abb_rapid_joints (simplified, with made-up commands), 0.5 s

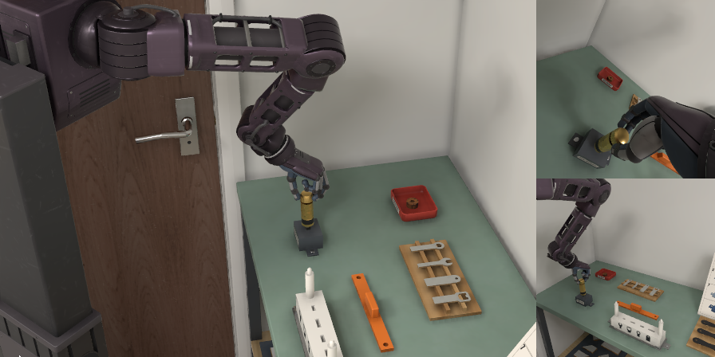R joints 83 38 -146 111 -151 72 -24, 403 -253 981, 0 0 -100, 67 -74 0, 22, tips 12 19 105, 20 54 105, 5 53 106, -8 34 55, -18 33 50. Torso joints 916. Base. Camera -755 -1163 2041, 62 54 -57, 64 -77 -4
MoveAbsJ [83.3,37.9,-146.4,111.0,-151.2,71.8,-23.5], v10, fine, tool0;
g_MoveTo 21.8;
Set_thumb [11.9,19.1,104.9];
Set_index [20.3,54.1,105.2];
Set_middle [5.3,52.9,105.7];
Set_ring [-8.2,34.1,55.0];
Set_little [-17.8,32.8,49.8];
Set_torso [915.8];
Set_base [0.0,0.0,0.0];

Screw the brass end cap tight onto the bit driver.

MoveAbsJ [80.1,31.4,-134.9,91.7,-106.3,77.9,-1.7], v200, fine, tool0;
g_MoveTo 4.5;
Set_thumb [14.6,32.5,101.9];
Set_index [19.0,45.3,103.9];
Set_middle [5.4,48.8,103.3];
Set_ring [-8.2,34.1,51.4];
Set_little [-16.9,32.8,46.4];
Set_base [-0.1,0.0,0.0];
